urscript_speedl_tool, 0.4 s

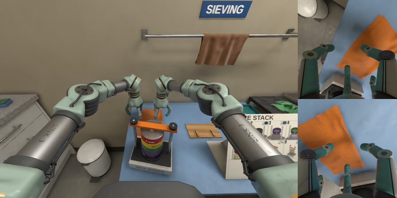R 74 519 529, 0 100 0, 48 0 -88, 75, tips 0 -46 147, 39 23 147, -40 23 147. L -85 516 535, 0 100 0, 52 0 85, 75, tips 0 46 147, 39 -23 146, -39 -23 147. Base. Head 0 36. Camera 1388, 0 59 81, 100 0 0

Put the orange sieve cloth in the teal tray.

speedl(in_tool([0.036, 0.034, 0.005, 0.00, 0.00, 0.17]), a=5) # right
rq_move(119) # right
set_thumb([0.000, 0.000, 0.000]) # right
set_index([0.000, 0.000, 0.000]) # right
set_middle([0.000, 0.000, 0.000]) # right
speedl(in_tool([-0.046, 0.041, 0.008, 0.01, 0.00, 0.17]), a=5) # left
rq_move(120) # left
set_thumb([0.000, 0.000, 0.000]) # left
set_index([0.000, 0.000, 0.000]) # left
set_middle([0.000, 0.000, 0.000]) # left
set_base([0.000, 0.000, 0.000])
set_head([0.00, 0.00])
